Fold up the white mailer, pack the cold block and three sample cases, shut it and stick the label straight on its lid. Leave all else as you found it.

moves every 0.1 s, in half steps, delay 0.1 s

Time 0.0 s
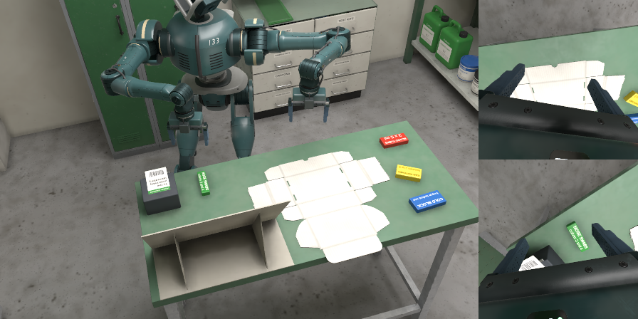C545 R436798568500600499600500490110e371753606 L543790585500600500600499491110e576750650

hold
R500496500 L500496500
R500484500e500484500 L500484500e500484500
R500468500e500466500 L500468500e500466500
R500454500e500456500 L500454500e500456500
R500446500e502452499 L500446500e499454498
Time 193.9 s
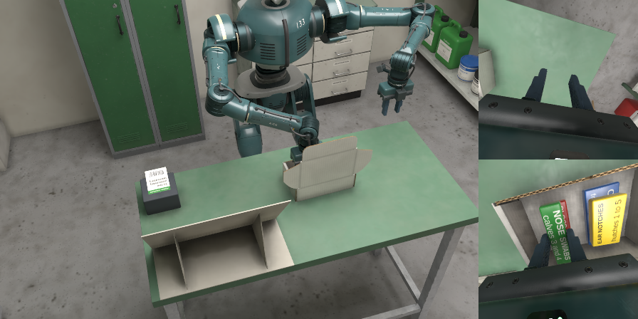C545 R538817541500600500596500527030e467743559 L619791592500600500596500527039e651735659

R500516500
R500510500498500501517
R500506500
R500502500500500500500
hold
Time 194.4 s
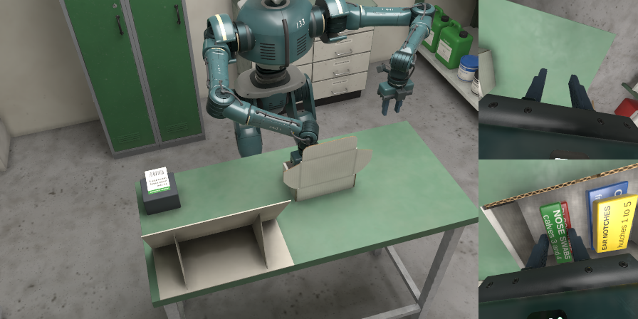C545 R538821541500600499596500527040e468746559 L619791592500600500596500527039e651735659

R500500500
hold
hold
R500480500 L486498486499510503497
R500458500e497474497 L470496473495522504500
R499434498e494462496 L459496462494532507497
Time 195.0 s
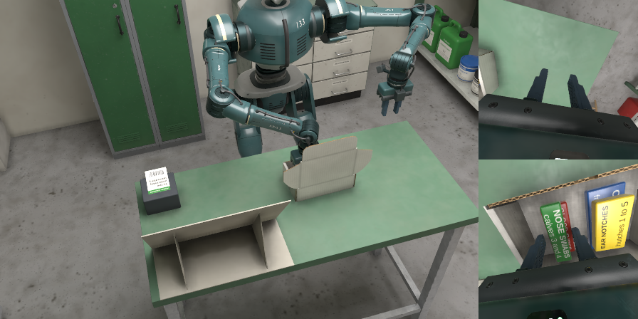C545 R538817541500600500596500527047e467743559 L616791589498600499598502520036e651735656

R497422499500498500497e486456497 L455494458494534507500
R487426499499488498500e475462497 L453494456494536507497
R473438498500478496497e460466501 L453494456494536507500
R462456498499470492500 L453494456494536507500
R459470499499466492497 L453492456492536507500
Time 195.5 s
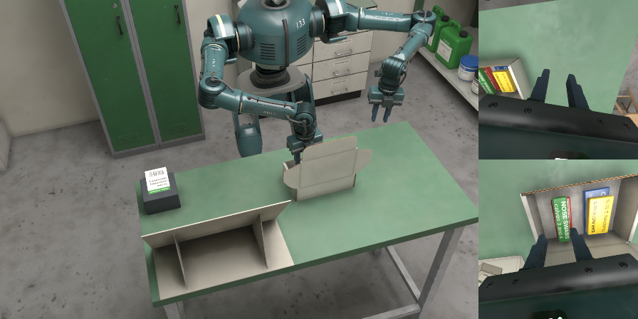C545 R534801540503600500593498537040e462735558 L605790579492600496599507490030e649735645

R458480497499464492500 L453494458492534507500
R458480497499464492497 L453494458492534507500
R456480498499464492500 L457492457494536507500
R456480498498464490497 L461490457494536507500
R458480497499466492500 L470490456493536505500
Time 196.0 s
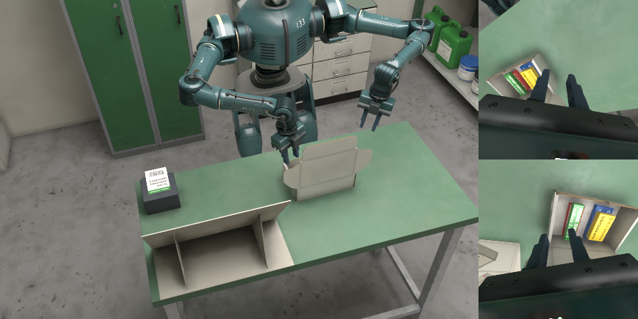C545 R521794540512599501573491568031e443733561 L592787566484598494588512454030e643736630

R460478497499466492500 L476488456493536503500e481494462
R465478493497464493500 L485486457493536503500e480492467
R468480489497464493500 L489484457493536503500e481496469
R475480486497464493500 L496482457493536503500e482498471
R482480481498464494500 L502482456492536501500e480496471
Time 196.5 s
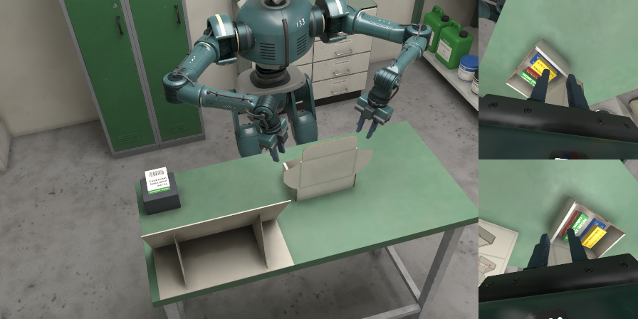C545 R512789538519598504546488588031e433733565 L588784555479598495567511427030e637735621

R489480477496464495500e498498501 L506480455492536501500e479492474
R493480473496464495500e504498499 L506480457492536501500
R500480468496464495500e513496495 L508480456491536499500
R507478463493462494500e519496493 L508480456491534499500
R512480461493464494500e526496490 L510482460492532501500
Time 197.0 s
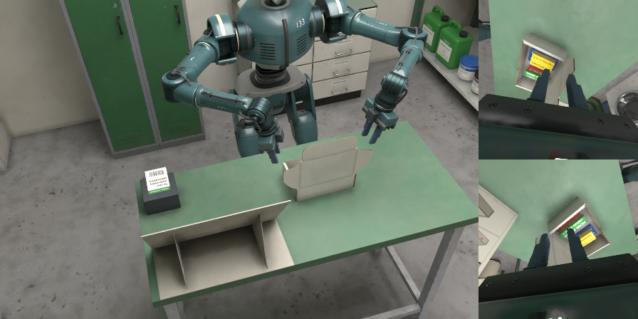C545 R511783530522597507513490599031e434732564 L590778543477597496540505408030e631734613

R514480460492464497500 L507482465494528500500
R516480459492464497500 L503490480496518500500
R516480459494464496500
R515482462494468496500 L502500499
R513484467495472498500
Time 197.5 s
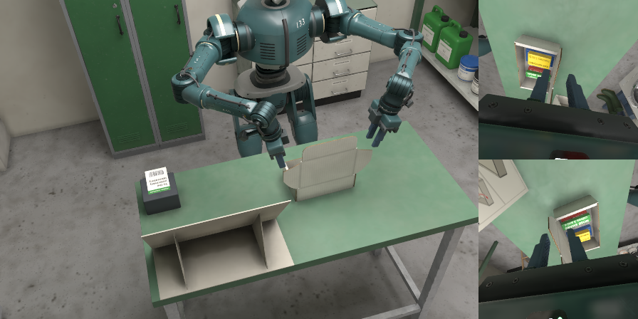C545 R515778520523597509483495598031e442731561 L590776538476597496527503404030e627733610

R507490480496482500500
R501496493497494499500
hold
hold
hold
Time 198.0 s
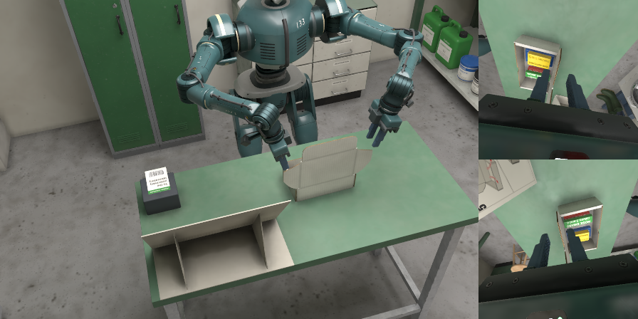C545 R516776517523597509473498596031e446731560 L591776538476597496527503404030e627733610

hold
hold
Le500518500
Le499528498
hold
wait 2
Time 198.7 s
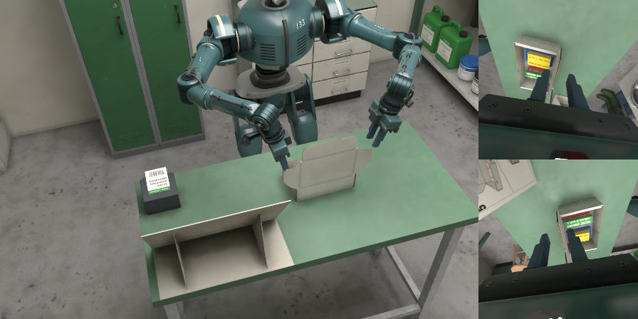C545 R516776517523597509473497596031e446731560 L591776538476597496527503404030e627736610

hold
R502504499 L500502500
R505512502 L497514499
R507522506500502500497e498500501 L497526497500500500497
R509532507e498504501 L495534498
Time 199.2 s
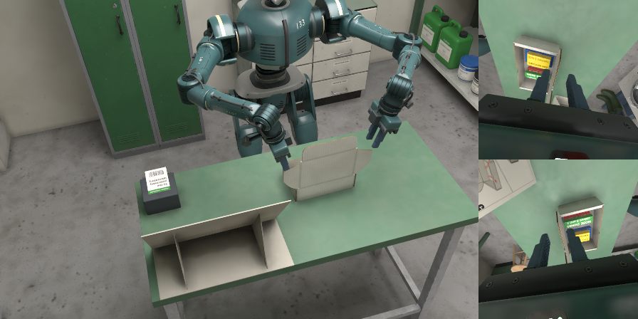C545 R517779517523597509474498596030e446731560 L590779538476597496527503404028e627737610

R509534505500502500497e500512500 L495536498500502500497
R509536505500500500497 L493536499
R509534505500500500497 L491536499500500500497
R508530503500500500497 L491532499
R505526502500500500497 L493526499500500500497
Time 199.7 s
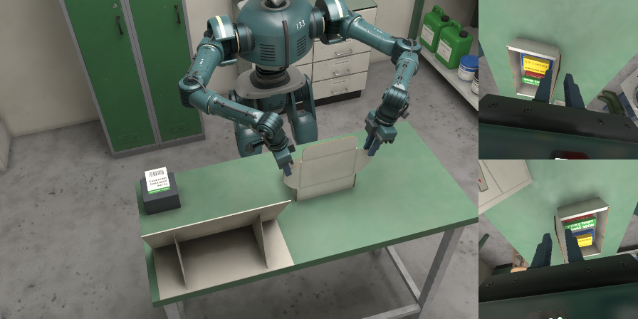C545 R519787519523597508474498597022e447734560 L589787537476597496526503404022e626741609

R503516501500500500497 L496514500
R503506501500500500497 L500504500500500500497
R500500500500500500497
R500498500500500500497 L502500499500500500497
R500500500500500500497 L500500500
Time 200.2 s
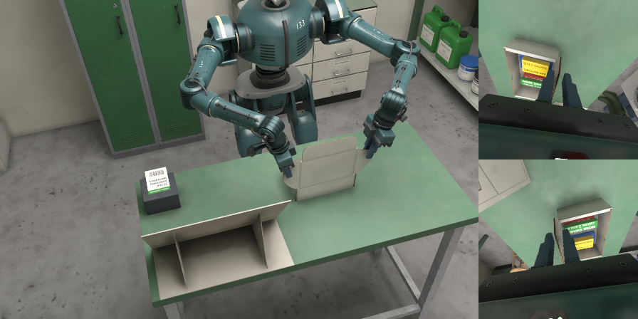C545 R520790519523597509474498597015e447736560 L588790537476597496526503404013e626743609

R500500500500500500497 L498500501500500500497
R500500500500500500497
R500500500500500500497 L500500500500500500497
hold
R500500500500500500497 L502500499500500500497
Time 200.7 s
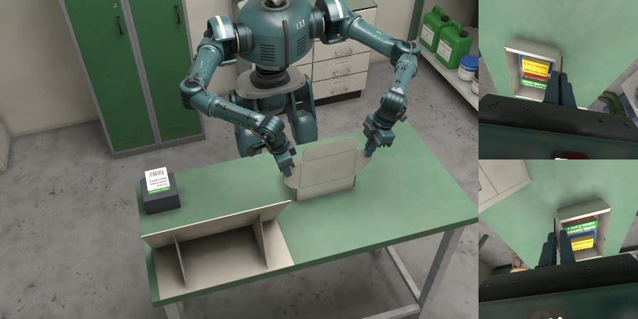C545 R520790519523597509474498597008e447736560 L588790537476597496526503404003e626743609

hold
hold
L500500500500500500507
hold
hold
